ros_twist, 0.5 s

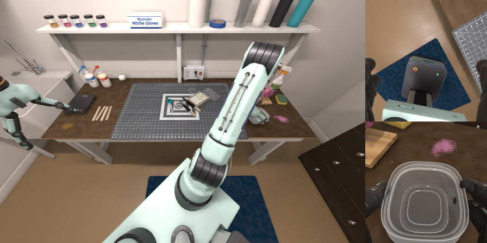R 40 -863 834, -39 -70 -60, -87 50 -1, 105, tips 0 -67 176, 15 63 178, -15 58 178. L 590 112 1119, 0 0 -100, 31 -95 0, 152, tips 0 92 177, 15 -91 178, -15 -91 178. Camera 23 -54 1507, 43 -43 -79, -71 -70 0

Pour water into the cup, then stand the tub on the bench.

right_twist: {linear: {x: -0.001, y: 0.000, z: 0.000}, angular: {x: 0.00, y: 0.00, z: 0.00}}
right_gripper: {position: 0.107}
right_thumb: {thumb_x: 0.000, thumb_y: -0.044, thumb_z: 0.000}
right_index: {index_x: 0.000, index_y: 0.040, index_z: 0.000}
right_middle: {middle_x: 0.000, middle_y: 0.033, middle_z: 0.002}
left_twist: {linear: {x: 0.000, y: 0.000, z: 0.000}, angular: {x: 0.00, y: 0.00, z: 0.00}}
left_gripper: {position: 0.152}
left_thumb: {thumb_x: 0.000, thumb_y: 0.000, thumb_z: 0.000}
left_index: {index_x: 0.000, index_y: 0.000, index_z: 0.000}
left_middle: {middle_x: 0.000, middle_y: 0.000, middle_z: 0.000}
